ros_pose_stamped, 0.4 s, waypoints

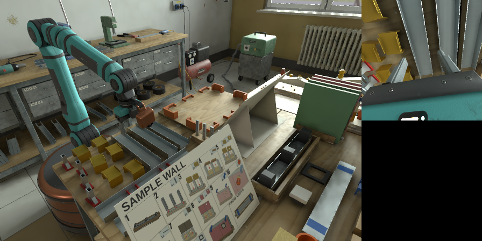R 515 -104 118, 0 0 -100, 34 94 0, 73. Base. Camera 1058 -745 664, -36 76 -53, 91 41 -4
pose: {position: {x: 0.5154, y: -0.1042, z: 0.1181}, orientation: {x: -0.172, y: -0.985, z: -0.001, w: 0.002}}
gripper: {position: 0.0730}
base: {forward: 0.0000, left: 0.0000, turn_left: 0.000}

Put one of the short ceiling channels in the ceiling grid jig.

pose: {position: {x: 0.5068, y: -0.1092, z: 0.0187}, orientation: {x: -0.187, y: -0.982, z: 0.003, w: 0.000}}
